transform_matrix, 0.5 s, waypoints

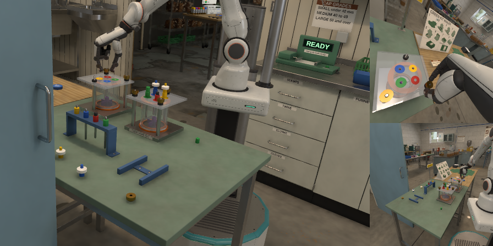R 174 -568 173, -1 -1 -100, 43 -90 0, 15, tips 22 41 176, 22 91 178, 10 63 99, -14 59 88, -31 57 80. Base. Camera 1745 91 611, -92 -16 -37, -21 97 11
matrix: 0.902 0.431 -0.007 0.174 0.431 -0.902 -0.005 -0.568 -0.008 0.002 -1.000 0.173; gripper: 0.015; thumb: 0.022 0.041 0.176; index: 0.022 0.091 0.178; middle: 0.010 0.063 0.099; ring: -0.014 0.059 0.088; little: -0.031 0.057 0.080
base: 0.000 0.000 0.000

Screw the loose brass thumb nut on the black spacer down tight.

matrix: 0.906 0.423 -0.015 0.174 0.423 -0.906 -0.001 -0.569 -0.014 -0.005 -1.000 0.174; gripper: 0.000; thumb: 0.003 0.053 0.176; index: 0.039 0.079 0.178; middle: 0.009 0.063 0.097; little: -0.030 0.057 0.079
